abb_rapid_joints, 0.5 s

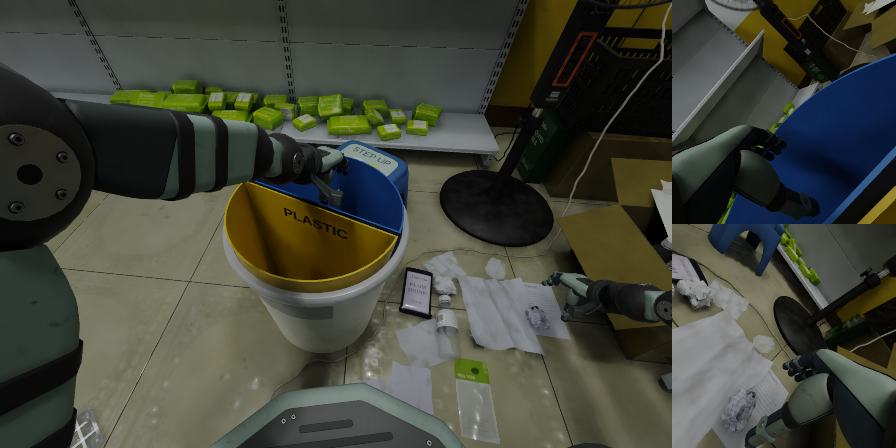R joints 127 93 25 82 25 -1 -89, 414 -584 124, 0 0 -100, 99 -15 0, 81, tips 12 -8 104, 18 86 105, 3 87 105, -10 87 103. L joints 147 -11 20 94 -7 0 -8, 580 -52 398, 21 -14 -97, -81 54 -25, 70, tips 13 2 105, 17 -81 105, 3 -81 105, -11 -81 102. Torso joints 52. Base. Head -6 48. Camera 131 -10 783, 66 -7 -74, -10 -99 0
T_ROB_R: MoveAbsJ [127.4,92.8,25.0,82.2,25.2,-1.4,-89.3], vmax, fine, tool0;
T_ROB_R: g_MoveTo 80.6;
T_ROB_R: Set_thumb [12.3,-7.8,104.1];
T_ROB_R: Set_index [17.7,86.3,105.2];
T_ROB_R: Set_middle [3.5,86.6,105.5];
T_ROB_R: Set_ring [-10.1,86.8,102.6];
T_ROB_L: MoveAbsJ [146.6,-11.4,19.9,94.4,-7.4,0.4,-8.3], vmax, fine, tool0;
T_ROB_L: g_MoveTo 70.2;
T_ROB_L: Set_thumb [12.6,2.0,104.6];
T_ROB_L: Set_index [17.5,-80.7,105.2];
T_ROB_L: Set_middle [3.5,-80.9,105.0];
T_ROB_L: Set_ring [-10.7,-80.9,102.1];
Set_torso [51.6];
Set_base [0.0,0.0,0.0];
Set_head [-5.9,47.9];

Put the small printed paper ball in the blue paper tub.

T_ROB_R: MoveAbsJ [111.6,80.5,15.7,77.7,1.8,-4.0,-74.5], vmax, fine, tool0;
T_ROB_R: Set_thumb [12.4,-7.6,104.6];
T_ROB_R: Set_index [16.9,86.4,105.1];
T_ROB_R: Set_middle [3.4,86.9,105.3];
T_ROB_R: Set_ring [-10.2,87.2,102.5];
T_ROB_L: MoveAbsJ [155.6,-4.6,18.1,96.6,-10.0,-8.4,-10.7], vmax, fine, tool0;
T_ROB_L: g_MoveTo 69.8;
T_ROB_L: Set_thumb [12.6,2.2,104.0];
T_ROB_L: Set_index [17.4,-80.3,105.0];
T_ROB_L: Set_middle [3.0,-81.1,105.8];
T_ROB_L: Set_ring [-10.4,-81.1,102.1];
Set_base [0.0,-0.1,0.0];
Set_head [-6.0,47.9];
